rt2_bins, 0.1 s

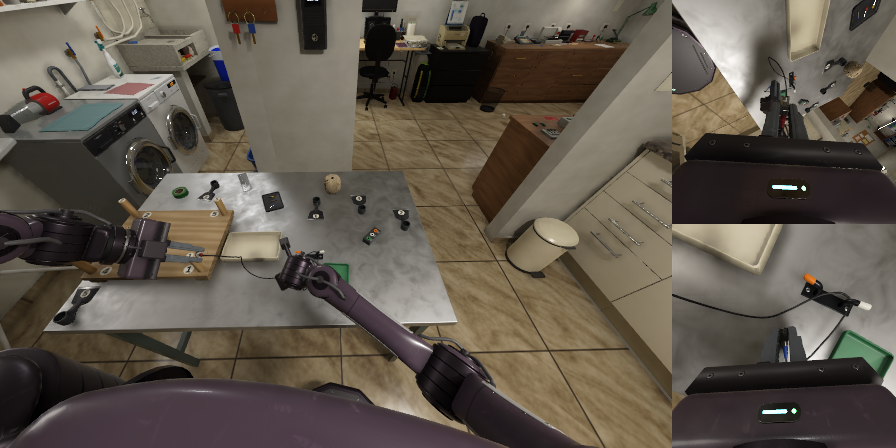R 453 215 28, 40 26 -88, 66 -74 9, 12. L 346 390 252, 47 -43 -77, 87 6 49, 12. Base. Head 12 49. Camera 130 19 685, 65 13 -75, 20 -98 0

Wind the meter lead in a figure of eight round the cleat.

0 128 128 128 128 128 128 255 146 120 135 145 118 113 254 128 128 128 128 128
